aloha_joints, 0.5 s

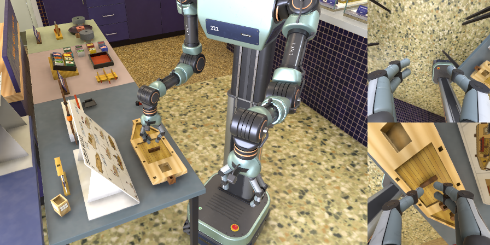R joints -7 -2 99 -2 -91 58, 378 -228 119, 0 0 -100, 52 -85 0, 19, tips 0 -19 145, 12 17 147, -12 18 147. L joints 43 10 68 8 -112 86, 615 318 343, 0 0 -100, 0 -100 0, 74, tips 0 46 146, 12 -45 147, -12 -45 147. Torso joints 928. Base. Camera 1178 551 1024, -64 -48 -59, -59 81 -2
[0.757, 0.174, 1.193, 0.136, -1.951, 1.501, 0.59, 0.000, 0.046, 0.146, 0.012, -0.045, 0.147, -0.012, -0.045, 0.147, -0.127, -0.033, 1.724, -0.032, -1.593, 1.017, 0.15, 0.000, -0.019, 0.145, 0.012, 0.017, 0.147, -0.012, 0.018, 0.147, 0.928, 0.000, 0.000, 0.000]

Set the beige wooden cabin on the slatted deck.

[0.768, 0.155, 1.176, 0.114, -1.947, 1.503, 0.59, 0.000, 0.046, 0.146, 0.012, -0.045, 0.147, -0.012, -0.045, 0.147, -0.119, -0.011, 1.709, -0.005, -1.589, 1.022, 0.16, 0.000, -0.019, 0.145, 0.012, 0.018, 0.147, -0.012, 0.018, 0.147, 0.928, 0.028, -0.040, -0.106]
